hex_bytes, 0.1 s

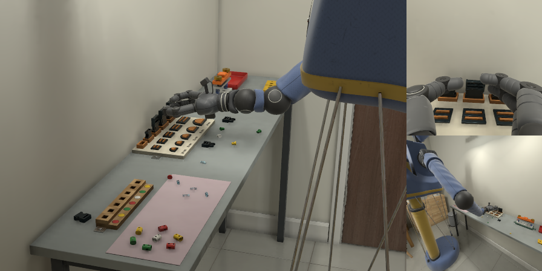R -107 635 1970, -93 17 31, 31 -3 95, 40, tips 0 -32 160, 15 20 155, -15 40 172. Base. Camera 722, 0 35 94, 100 -1 0

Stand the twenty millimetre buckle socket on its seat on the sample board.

82C80D6CA800800800A9780080080080080D8078007F67DC800800800
